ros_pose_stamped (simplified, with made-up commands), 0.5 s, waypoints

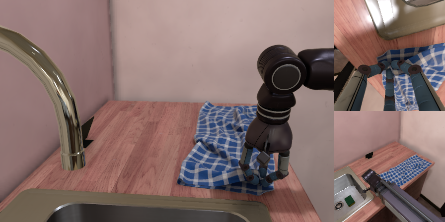R 345 -359 28, -15 -15 -98, -6 -99 16, 5, tips 0 -10 147, 11 7 147, -8 6 146. Camera 896 -37 369, -63 -71 -30, -75 66 -1
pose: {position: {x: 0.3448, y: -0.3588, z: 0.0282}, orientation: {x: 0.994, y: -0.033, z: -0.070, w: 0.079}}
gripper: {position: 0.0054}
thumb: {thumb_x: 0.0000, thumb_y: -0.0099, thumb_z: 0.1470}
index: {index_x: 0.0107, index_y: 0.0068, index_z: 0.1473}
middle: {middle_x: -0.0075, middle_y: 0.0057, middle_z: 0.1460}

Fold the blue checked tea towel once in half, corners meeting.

pose: {position: {x: 0.3448, y: -0.3588, z: 0.0283}, orientation: {x: 0.994, y: -0.033, z: -0.070, w: 0.079}}
gripper: {position: 0.0437}
thumb: {thumb_x: 0.0000, thumb_y: -0.0308, thumb_z: 0.1466}
index: {index_x: 0.0268, index_y: 0.0154, index_z: 0.1467}
middle: {middle_x: -0.0270, middle_y: 0.0160, middle_z: 0.1465}
